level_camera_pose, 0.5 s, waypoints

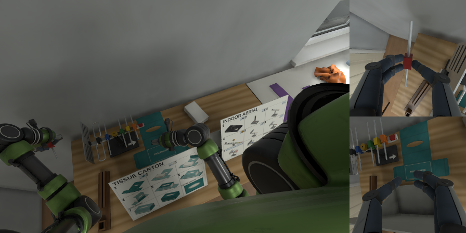R -62 697 276, -35 88 32, 91 25 32, 24, tips 0 -21 145, 12 20 146, -12 20 146. L -565 688 254, -38 92 11, 78 25 58, 14, tips 0 16 145, 12 -16 146, -12 -15 146. Base. Camera 1708, 0 86 50, 100 0 0
R485674319465588532591525532024t500500500i500500500m500500500 L359672314462592511578525558014t500500500i500500500m500500500 B500500500

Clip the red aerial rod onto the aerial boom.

L411669323479597512584512553000t500493498i500505498m500506498
